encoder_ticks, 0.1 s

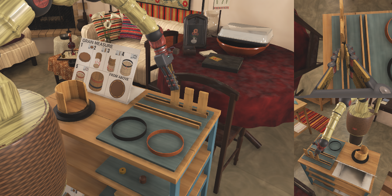R joints 9 59 18 54 -35 48 -76, 788 -235 137, 1 -44 -90, -100 -1 -1, 13. Torso joints 406. Base. Camera -274 -741 766, 72 46 -51, 53 -85 -1
2147,2724,2255,2666,1650,2597,1187,13,406,0,0,2048

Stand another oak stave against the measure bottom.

2148,2723,2256,2666,1650,2597,1187,1,406,0,0,2048
